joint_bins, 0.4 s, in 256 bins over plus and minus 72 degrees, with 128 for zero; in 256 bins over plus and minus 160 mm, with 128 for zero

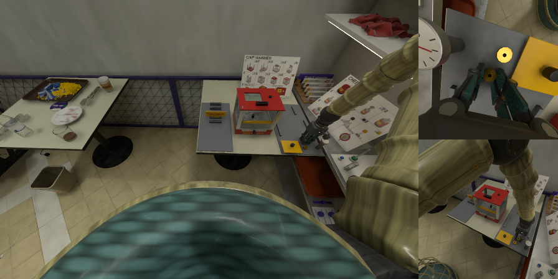R joints 123 31 -16 94 -5 -24 -28, 657 -614 29, 0 0 -100, 4 100 0, 25. Torso joints 678. Base. Camera 123 0 767, 58 1 -81, 1 -100 0

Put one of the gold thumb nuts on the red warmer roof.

129 128 127 129 128 127 128 0 128 128 128 128
